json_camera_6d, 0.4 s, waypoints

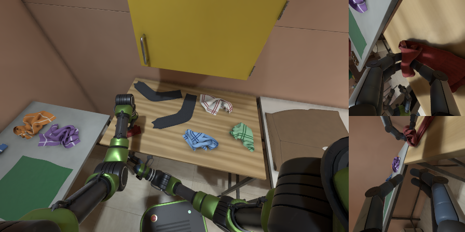R -251 227 807, -79 -40 46, 38 26 89, 14, tips 0 -16 146, 12 15 147, -12 16 146. L -305 94 881, -50 74 44, 65 -1 76, 7, tips 0 12 143, 12 -12 145, -12 -12 145. Base. Head -9 54. Camera 1595, 0 -58 -82
{"right": {"position": [-0.251, 0.227, 0.807], "rotation": [0.476, -0.878, 0.049, 0.384, 0.258, 0.887], "gripper": 0.014, "thumb": [0.000, -0.016, 0.146], "index": [0.012, 0.015, 0.147], "middle": [-0.012, 0.016, 0.146]}, "left": {"position": [-0.305, 0.094, 0.881], "rotation": [-0.572, -0.669, 0.475, 0.649, -0.014, 0.761], "gripper": 0.007, "thumb": [0.000, 0.012, 0.143], "index": [0.012, -0.012, 0.145], "middle": [-0.012, -0.012, 0.145]}, "base": [0.000, 0.000, 0.000], "head": [-0.152, 0.951]}

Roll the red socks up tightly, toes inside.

{"right": {"position": [-0.251, 0.227, 0.808], "rotation": [0.476, -0.878, 0.049, 0.384, 0.258, 0.887], "gripper": 0.014, "thumb": [0.000, -0.016, 0.146], "index": [0.012, 0.015, 0.147], "middle": [-0.012, 0.015, 0.146]}, "left": {"position": [-0.298, 0.088, 0.883], "rotation": [-0.574, -0.666, 0.477, 0.747, -0.188, 0.637], "gripper": 0.022, "thumb": [0.000, 0.020, 0.145], "index": [0.012, -0.020, 0.147], "middle": [-0.012, -0.020, 0.147]}, "base": [0.000, 0.000, 0.000], "head": [-0.152, 0.949]}
